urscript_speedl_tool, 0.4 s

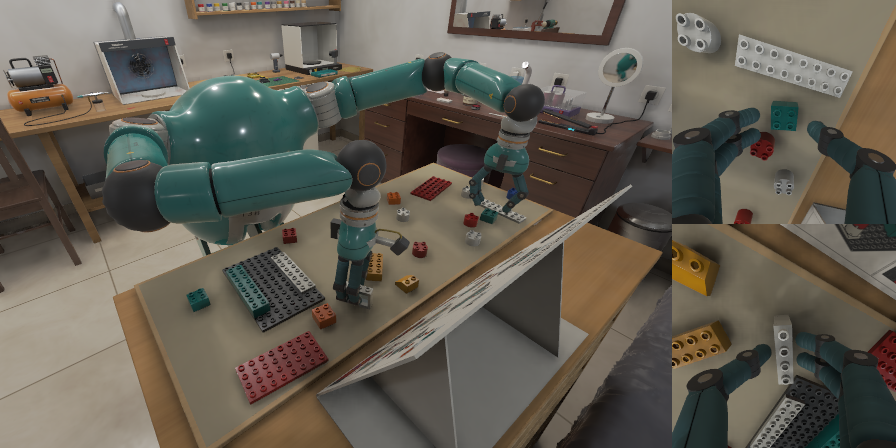R 26 441 447, -2 100 -4, -39 -5 -92, 24, tips 0 -21 146, 12 20 147, -12 20 147. L 370 426 715, -2 100 2, 77 3 -64, 47, tips 0 32 145, 12 -32 146, -12 -32 146. Base. Camera 1334, -1 56 83, 100 2 0

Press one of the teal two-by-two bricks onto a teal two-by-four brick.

speedl(in_tool([-0.002, 0.000, 0.019, 0.00, 0.00, 0.00]), a=5) # right
rq_move(237) # right
set_thumb([0.000, 0.015, 0.000]) # right
set_index([0.000, -0.017, 0.000]) # right
set_middle([0.000, -0.014, 0.000]) # right
speedl(in_tool([0.000, 0.000, 0.000, 0.00, 0.00, 0.00]), a=5) # left
rq_move(159) # left
set_thumb([0.000, 0.000, 0.000]) # left
set_index([0.000, 0.000, 0.000]) # left
set_middle([0.000, 0.000, 0.000]) # left
set_base([0.000, 0.000, 0.000])
